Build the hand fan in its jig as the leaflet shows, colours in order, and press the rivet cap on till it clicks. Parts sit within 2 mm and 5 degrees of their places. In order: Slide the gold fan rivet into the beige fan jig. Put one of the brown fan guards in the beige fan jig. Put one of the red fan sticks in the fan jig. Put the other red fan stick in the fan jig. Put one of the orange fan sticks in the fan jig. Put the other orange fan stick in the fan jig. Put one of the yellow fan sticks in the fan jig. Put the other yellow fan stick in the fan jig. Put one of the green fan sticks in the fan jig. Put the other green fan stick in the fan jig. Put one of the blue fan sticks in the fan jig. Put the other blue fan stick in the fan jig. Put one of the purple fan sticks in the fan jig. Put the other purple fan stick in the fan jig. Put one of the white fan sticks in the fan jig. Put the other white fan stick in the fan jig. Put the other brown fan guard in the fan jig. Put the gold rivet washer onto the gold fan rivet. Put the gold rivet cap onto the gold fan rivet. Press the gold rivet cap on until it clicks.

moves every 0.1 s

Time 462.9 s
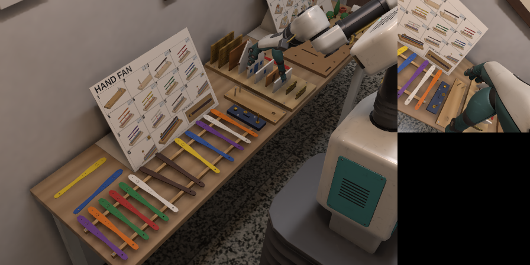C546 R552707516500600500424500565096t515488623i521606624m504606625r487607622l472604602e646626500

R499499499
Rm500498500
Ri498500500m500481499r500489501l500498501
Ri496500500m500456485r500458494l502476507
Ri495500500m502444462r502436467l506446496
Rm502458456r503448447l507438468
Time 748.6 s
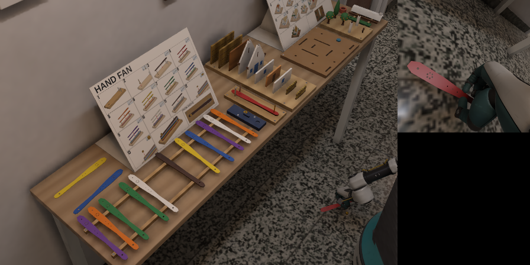C546 R675950564504600497472504596002t517534606i518557608m506543570r490541562l479540556e725833543

R501476503502505503500
R501478502502505503500
R501481501502504502500
R501486500501503502500
R501491500
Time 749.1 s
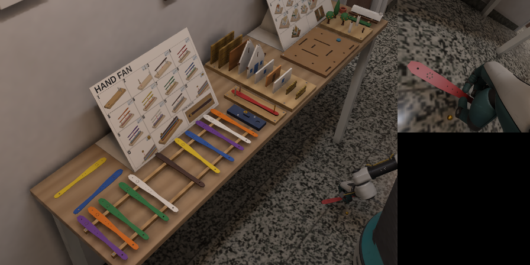C546 R675940565500600500479500598002t517534606i518557608m506543570r490541562l479540556e732829546

hold
hold
R500499500
hold
R499496500
R498492500e498495499
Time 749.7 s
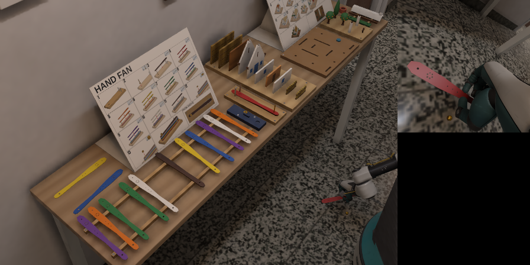C546 R675939566500600500480500598002t517534606i518557608m506543570r490541562l479540556e733829547

R497487500e497490498
R497483500e497485496
R500480500500500501500e497481496
R499476500e498477496
R500473499e499476497
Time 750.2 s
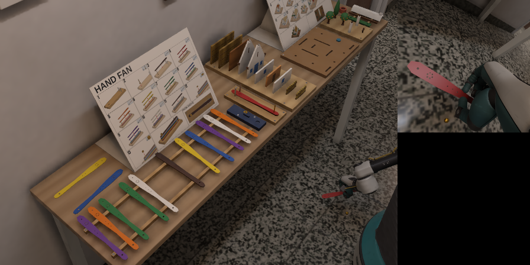C546 R673929566498600500479500598002t517534606i518557608m506543570r490541562l479540556e732820546

R500471499e501475499
R500472500e501476499
R500476501e498478497
R501479500e496478496
R500477500e497477496
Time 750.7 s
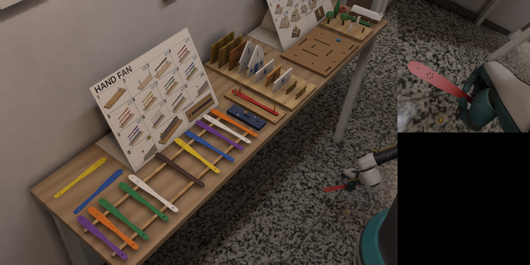C546 R673916566498600500480500598002t517534606i518557608m506543570r490541562l479540556e732808545

R500477500e497477496
R501477500e498477497
R501478499e497478496
R501477499e498477497
R501478499e497477497
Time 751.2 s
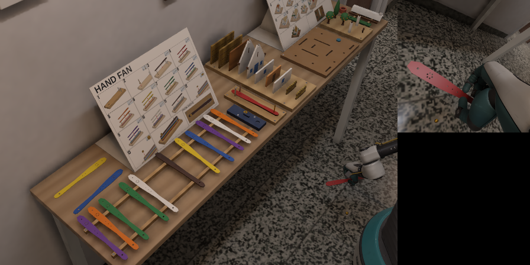C546 R673905565498600500479500598002t517534606i518557608m506543570r490541562l479540556e731795543

R501476500e498477498
R501477500e497477498
R501478500e496477497
R501478500e496477497
R501476500e498477498
